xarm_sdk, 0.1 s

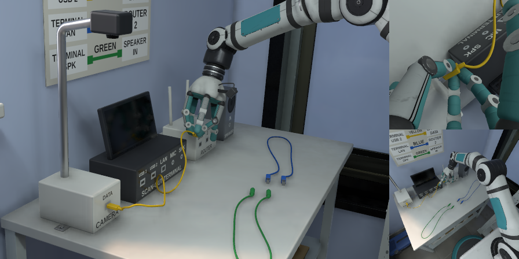R 748 -10 955, 5 41 -91, 98 15 12, 7, tips 0 -11 146, 91 -29 145, 7 10 147, -7 9 146, -89 -29 145. Camera 128 1145 1376, 45 -84 -30, -87 -49 5
arm.set_servo_cartesian([748.0, -10.0, 955.1, 172.5, -23.4, 101.7])
arm.set_gripper_position(38)
arm.move_thumb(0.0, -10.8, 146.4)
arm.move_index(90.5, -29.5, 144.8)
arm.move_middle(6.5, 10.0, 147.0)
arm.move_ring(-6.9, 9.5, 146.4)
arm.move_little(-89.2, -28.9, 144.8)

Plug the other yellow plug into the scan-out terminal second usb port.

arm.set_servo_cartesian([762.8, -14.8, 942.9, 171.4, -23.5, 102.6])
arm.set_gripper_position(0)
arm.move_thumb(0.0, -2.0, 141.6)
arm.move_index(90.2, -29.3, 145.0)
arm.move_middle(1.6, 3.1, 142.8)
arm.move_ring(-2.8, 3.7, 142.5)
arm.move_little(-89.7, -29.0, 144.7)
